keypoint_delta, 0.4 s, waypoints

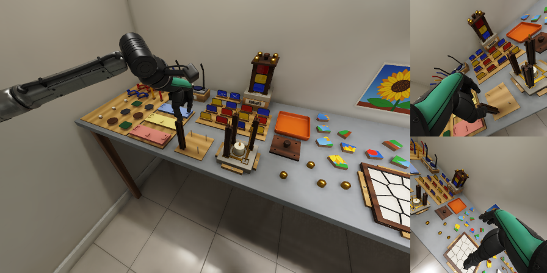R 410 43 188, 0 100 1, 16 -1 99, 96, tips 15 -12 123, 21 106 124, 4 106 125, -13 107 122, -28 104 102. L -70 288 419, 0 100 1, -42 1 -91, 22, tips 15 -21 124, 15 -72 125, 7 -44 74, -10 -40 66, -21 -40 59. Base. Head 9 33. Camera 460, -2 68 73, 100 3 0

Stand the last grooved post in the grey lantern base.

R500500501501500498499502498 L474516508504499504499499496t500500500i500500500m500500500r500500500l499500500 B500500500
